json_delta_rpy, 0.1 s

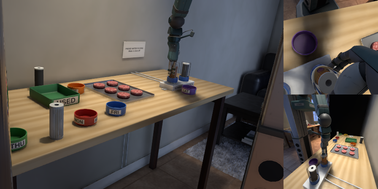R 412 -437 119, 12 -58 -80, -17 78 -60, 69, tips 16 5 124, 21 90 125, 4 89 125. Camera -28 836 361, 41 -86 -30, -88 -46 11

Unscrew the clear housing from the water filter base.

{"arm": {"grip": 0.56, "thumb": {"thumb_x": 0.8, "thumb_y": -1.3, "thumb_z": -0.4}, "index": {"index_x": 0.1, "index_y": 2.0, "index_z": 0.0}}}
